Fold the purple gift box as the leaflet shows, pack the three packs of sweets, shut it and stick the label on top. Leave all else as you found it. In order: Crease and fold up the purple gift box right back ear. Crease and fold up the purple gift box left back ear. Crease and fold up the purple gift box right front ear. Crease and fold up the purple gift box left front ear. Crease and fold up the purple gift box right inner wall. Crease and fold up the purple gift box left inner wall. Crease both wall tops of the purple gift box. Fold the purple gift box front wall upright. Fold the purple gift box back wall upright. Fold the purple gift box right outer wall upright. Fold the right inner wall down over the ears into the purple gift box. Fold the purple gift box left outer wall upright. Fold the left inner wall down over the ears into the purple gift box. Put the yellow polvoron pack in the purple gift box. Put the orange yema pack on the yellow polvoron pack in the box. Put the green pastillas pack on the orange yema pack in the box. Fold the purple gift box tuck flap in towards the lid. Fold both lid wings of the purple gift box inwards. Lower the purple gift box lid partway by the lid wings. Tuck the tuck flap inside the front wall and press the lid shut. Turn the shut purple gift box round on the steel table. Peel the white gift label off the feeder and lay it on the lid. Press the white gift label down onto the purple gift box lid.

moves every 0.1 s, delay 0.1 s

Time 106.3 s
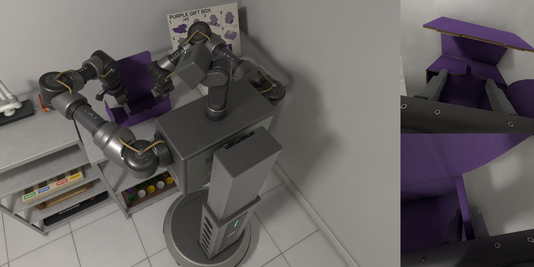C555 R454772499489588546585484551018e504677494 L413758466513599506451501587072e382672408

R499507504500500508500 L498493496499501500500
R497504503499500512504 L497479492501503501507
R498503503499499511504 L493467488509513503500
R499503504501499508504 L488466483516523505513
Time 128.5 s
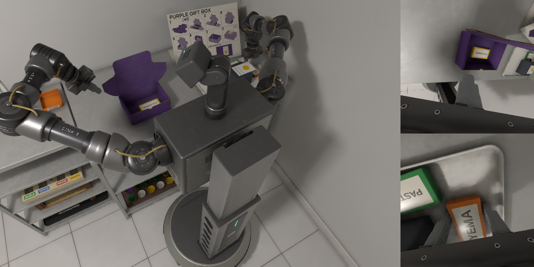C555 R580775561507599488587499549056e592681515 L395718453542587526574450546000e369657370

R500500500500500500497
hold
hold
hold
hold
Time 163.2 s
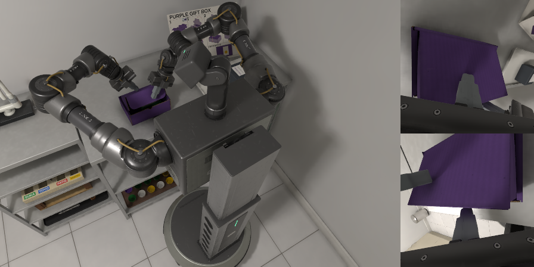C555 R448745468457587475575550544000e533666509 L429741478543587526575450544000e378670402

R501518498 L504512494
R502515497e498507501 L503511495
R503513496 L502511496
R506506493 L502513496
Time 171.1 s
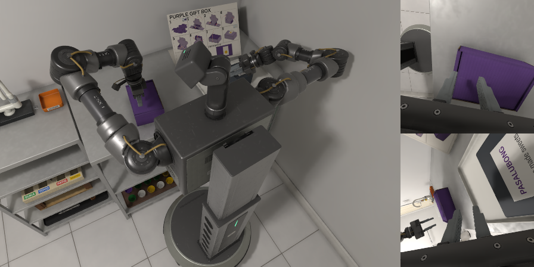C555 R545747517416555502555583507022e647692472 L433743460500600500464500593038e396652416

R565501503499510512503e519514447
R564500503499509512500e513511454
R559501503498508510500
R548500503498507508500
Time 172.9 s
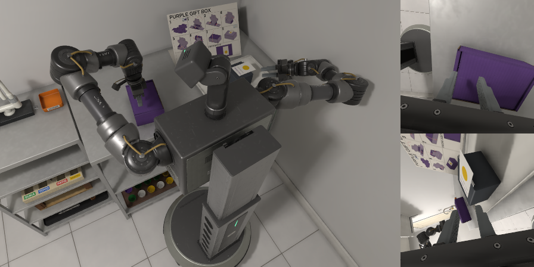C555 R586748520407532519532595494031e658700443 L433743460500600500464500593038e396652416

hold
R498507508
R496514516
R493520524
R491522528
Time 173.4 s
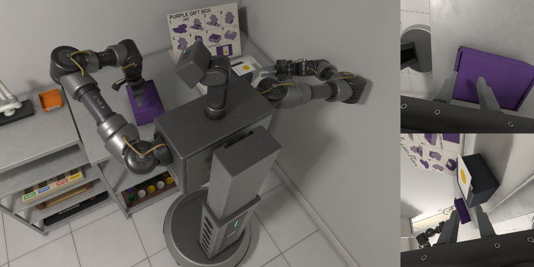C555 R585750523407532519532595494031e657700447 L433743460500600500464500593038e396652416

R487517530
R485510530
R486504525500501499500
R489501519500501499497
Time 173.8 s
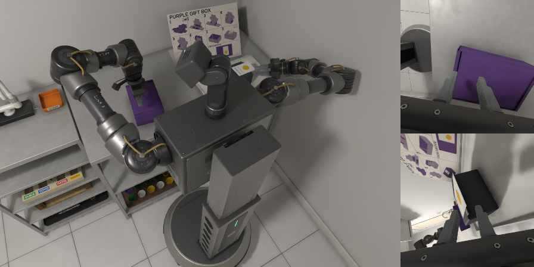C555 R580757535407532518532595494031e652701461 L433743460500600500464500593038e396652416

R493499510
R497497503
R500498500500500501497
hold
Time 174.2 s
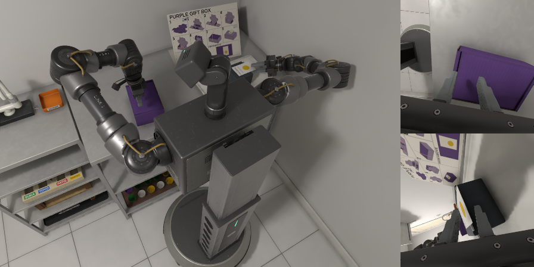C555 R577757540408533519532594494028e650700466 L433743460500600500464500593038e396652416

R500500500500500500497
hold
R500500499500500500497
R500500499
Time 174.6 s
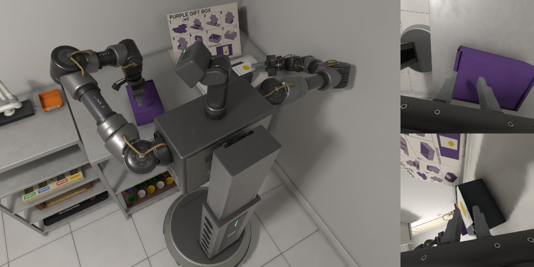C555 R577757540407533519532595494022e650700466 L433743460500600500464500593038e396652416

R500500499500500500497
hold
R500499500500500500497
hold
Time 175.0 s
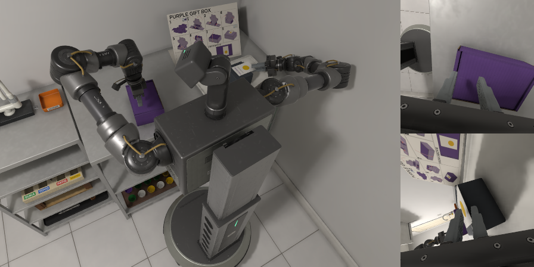C555 R577757540407533519532595494016e650701466 L433743460500600500464500593038e396652416

R500500500500500500497
hold
R499500500500500500497
hold
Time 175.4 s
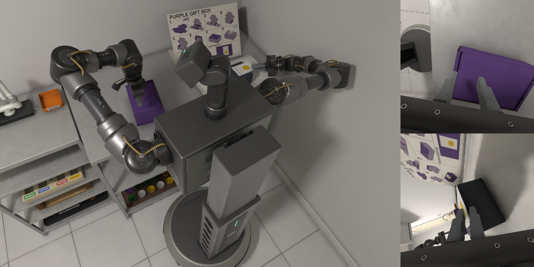C555 R577757540407532519532595493010e650701466 L433743460500600500464500593038e396652416

R500501499500500500497
hold
R501505500
hold
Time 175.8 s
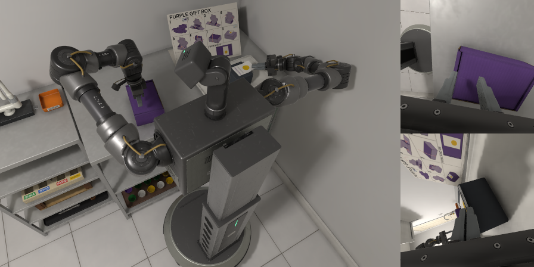C555 R577756540407531520530595494001e650701466 L433743460500600500464500593038e396652416

hold
hold
R500501500
R501496500e501491501
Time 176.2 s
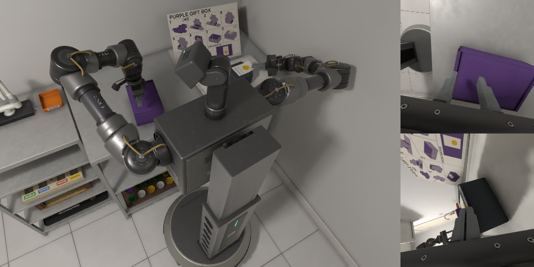C555 R577756540407530519530595494001e650701466 L433743460500600500464500593038e396652416

R503487501
R503477502500500500500
R495462498501500505500
R481454493502501508500
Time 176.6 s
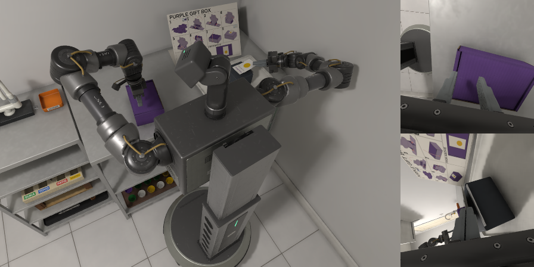C555 R577749541407531520530595494000e651699464 L433743460500600500464500593038e396652416

R462466486502501507500
R448486480501501505500
R440497477501502504500
R439501477501502503500e494489518
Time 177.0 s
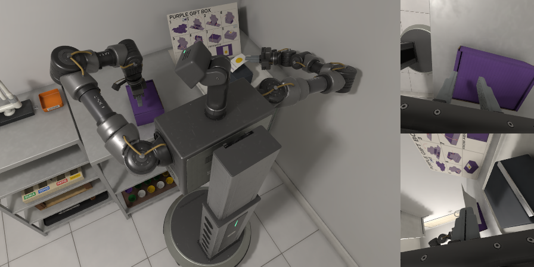C555 R561738534405522521521598495000e653700460 L433743460500600500464500593038e396652416

R439501477501502503500e488481531
R438502476501502503500e481480542
R438502476501502504500
R438502476501502504500
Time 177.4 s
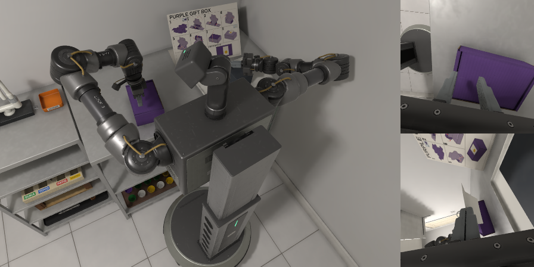C555 R536738524405518524517598496000e648694471 L433743460500600500464500593038e396652416

R439501477501502503500e465508547 Le500501500
R439502477501502503500e461519544
R440503476500502503500e455525543
R439501476501502503500
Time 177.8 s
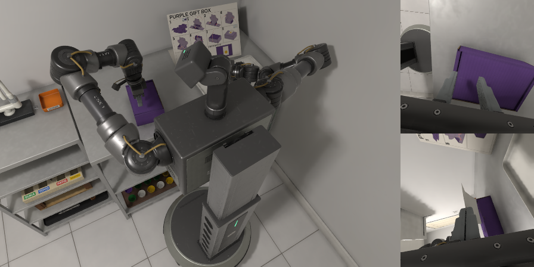C555 R511739514405513527512599497000e634696490 L433743460500600500464500593038e396652416

R439501477501502503500
R438502477501502503500
R438502476501502503500e430540527
R440501476501502503500e428540519
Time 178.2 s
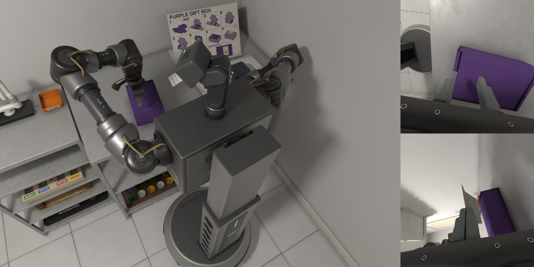C555 R487740504405509530508600498000e610710505 L433743460500600500464500593038e396652416

R439501476501502503500e426541511
R439501477501502503500e427540503
R440501477501502503500e428537496
R441501477501502503500e430533490
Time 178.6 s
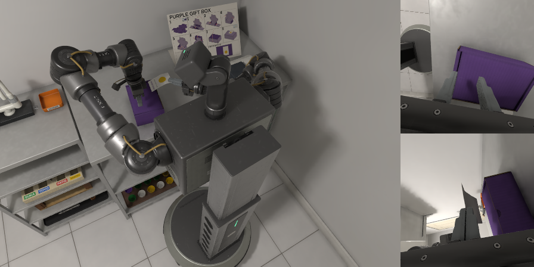C555 R462740494405504532504600499000e580726510 L433743460500600500464500593038e396652416

R451501481501502503500e442525488
R462500485e456517488
R480500492501501501500e477508493
hold
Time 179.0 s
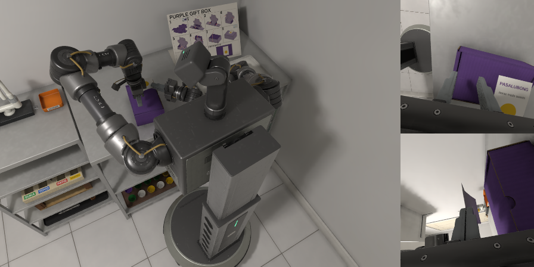C555 R443741486406501535501600499000e556736505 L433743460500600500464500593038e396652416

hold
hold
hold
R499508499 L497501506
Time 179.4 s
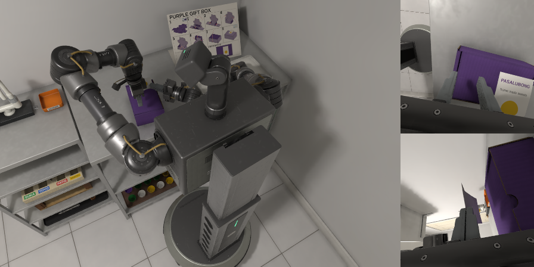C555 R443741486406500535500600500000e554737504 L433743460500600500464500593038e396652416

R500516499 L494502515
R501521499500499500500 L491503525
R501520500 L489504532
R501519499 L487505535
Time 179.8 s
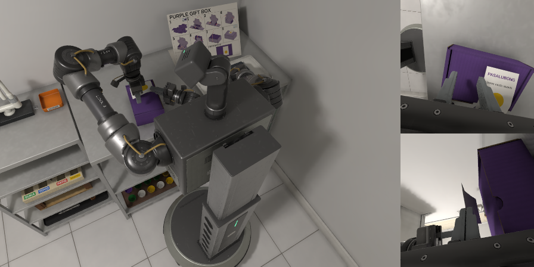C555 R443747486406500534500600500000e555740503 L430744467500600500464500593038e397654418

R500515499 L487507534
R500508499 L489513530
L491520525500501500500
L494525515
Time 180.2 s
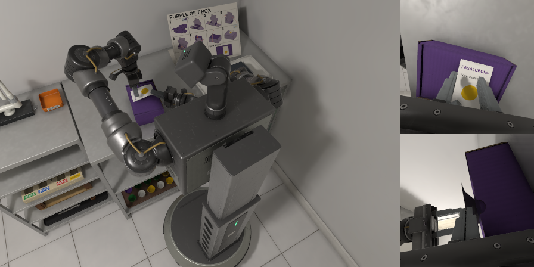C555 R443752485406500534500600500000e556742501 L425748480500600500464500593038e403658425

L498526506e503515507
L500522501
L500516499
L500510499
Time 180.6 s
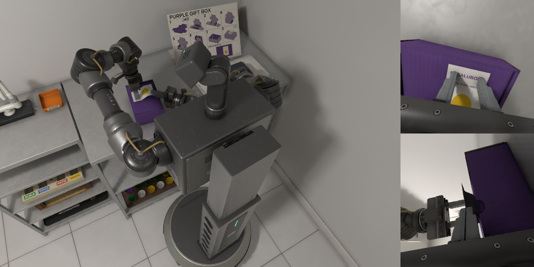C555 R443752485406500534500600500000e556743501 L424757483500600500464500593037e405664429

L500509499
hold
hold
R501500500500500501512
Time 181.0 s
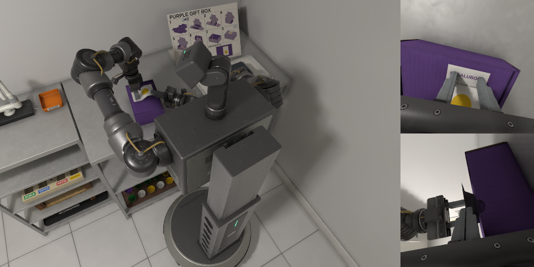C555 R443752485406500534501600500000e556742501 L424757483499600500465500593037e405665429

hold
hold
hold
hold
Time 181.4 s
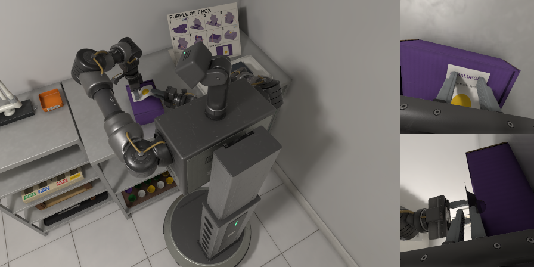C555 R443752485406499534499600500012e556743501 L424757483499600500465500594037e405665429

R503501501
R506501503e506495504
R510501505
R513501507
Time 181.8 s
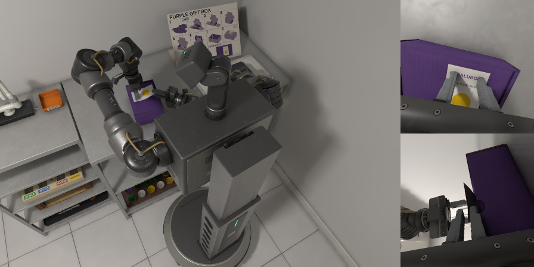C555 R445752486406500534500600500012e557742501 L424757483499600500465500594037e406665429

R517500507
R519500506
R520499503
R518499501
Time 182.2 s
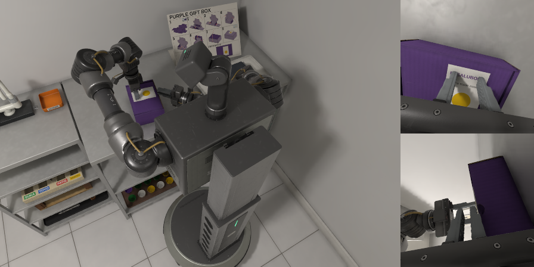C555 R452751488406500534500600500012e564741502 L424757483499600500465500594037e406665429

R511500500
hold
hold
R499500501
hold
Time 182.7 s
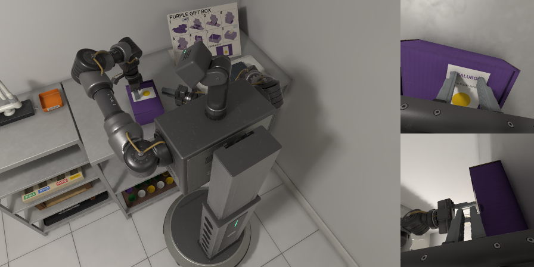C555 R456751488406500534500600500012e569741502 L424757483499600500465500594037e406665429

R506496498500500499508 L500505499
R517490493e513498501 L500497499
R531481495499500498524e526489505 L507493502
R543471504498500496500e541472511 L521491507
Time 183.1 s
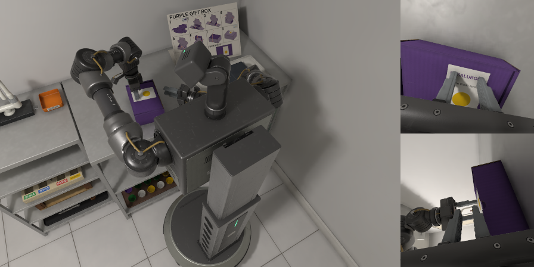C555 R461749486406501534501600500027e571740503 L424756483500600500464500593038e405664429

R545468511497500494511 L527496508
R539473513498500494500 L520505506
R524482510498500496500 L508511503
R509492505 L501513501
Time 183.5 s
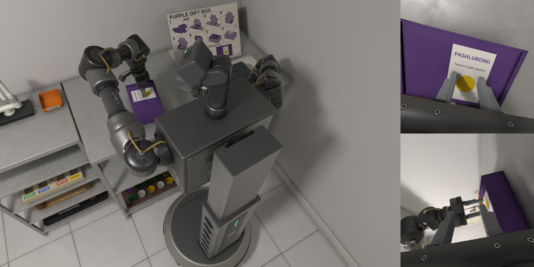C555 R478737491406509534508600497045e588727507 L433756486500600500465500593038e411664432

L499505500
L500496500
L508492503500500500500
R500500500 L521491508
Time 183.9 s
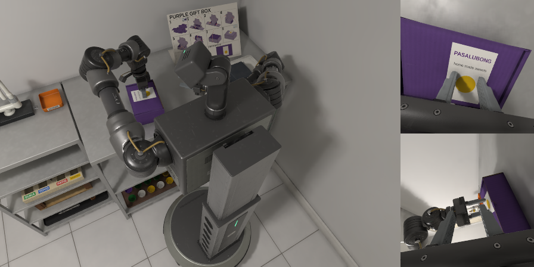C555 R479736491406510534509599496045e592723508 L433756487500600500464500593038e411665433

L526497508
L519505506
L508511503
L501512501
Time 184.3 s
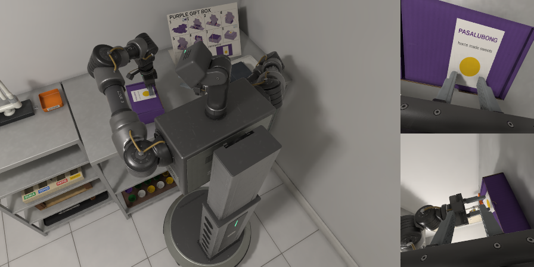C555 R479736491406510534509600496045e591723508 L441756490500600500464500593038e417665436

L499509500
hold
hold
hold
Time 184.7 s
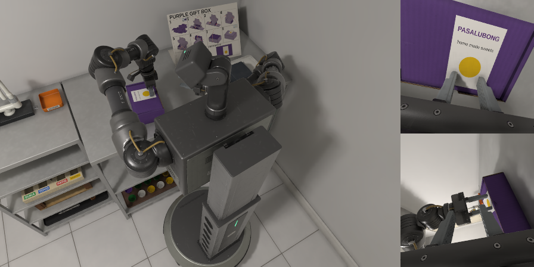C555 R479736491406510534509600496045e592723508 L441757490500600500464500593038e418667437

hold
hold
hold
R499501502
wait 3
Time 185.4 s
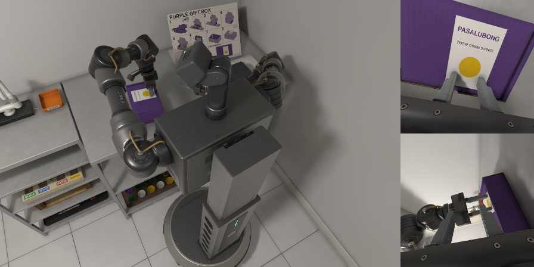C555 R479736491406510534509600496045e592723508 L441757490500600500464500593038e418667437

L500496499
L498484498500500499503
R499500501 L488466493e490472487
L475455484500500500510e480466479
L463458474e468467470
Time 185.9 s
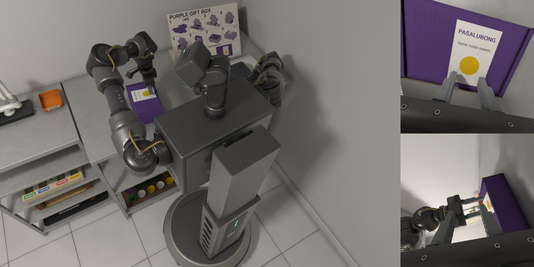C555 R478736492406510534509600496045e592723508 L440751489500600500465500593041e416662434

L456469467500500500509
L452477464
L451481463500500500508e461483459
L451482462e468477456
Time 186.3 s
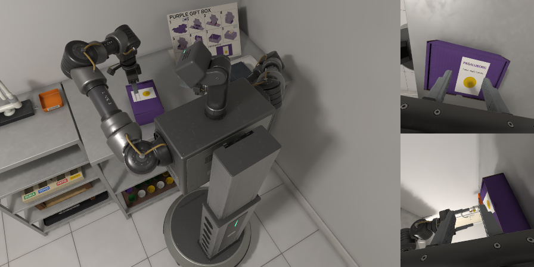C555 R478736492406510534509600496045e592723508 L423737476500600501464499593057e402651420

L454482462499500500505e473479457
L461484468e478486464
L470489476e484493473
L483495488e492496485
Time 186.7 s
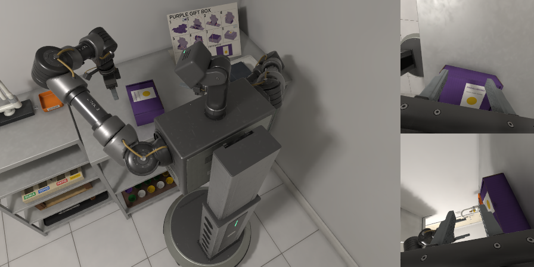C555 R479736491406510534509600496045e592723508 L405730461500600501465500594070e390644403

hold
hold
L501499500
hold
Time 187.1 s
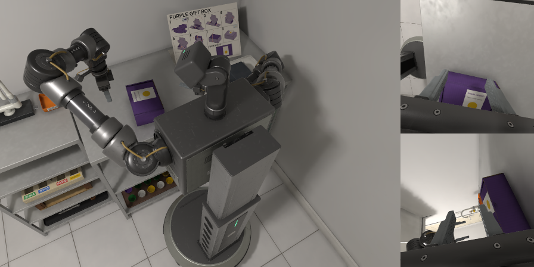C555 R478736492406510534509600496045e592723508 L401729458500600500465500594070e388643399

hold
hold
hold
hold
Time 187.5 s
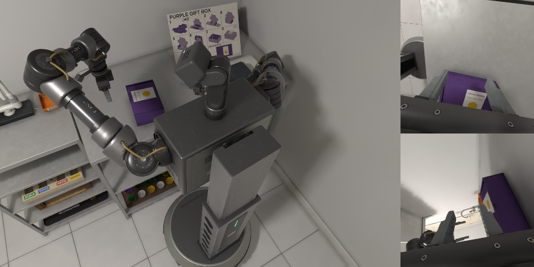C555 R478736492406510534509600496045e591723508 L401729458500600500464500593070e388642399

hold
hold
hold
hold
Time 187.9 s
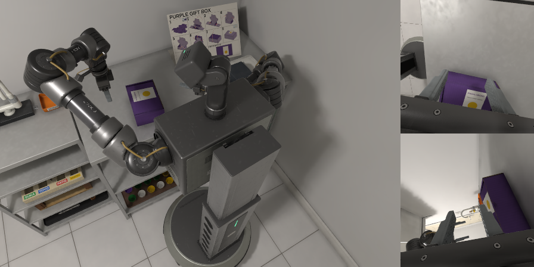C555 R478736492406510534509600496045e591723508 L401729458500600500464500593070e388642399

hold
hold
hold
hold
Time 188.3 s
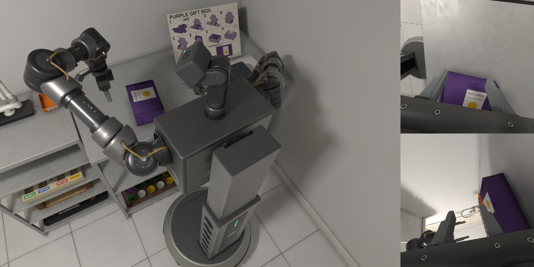C555 R478736492406510534509600496045e591723508 L401729458500600500465500593070e388642399

done
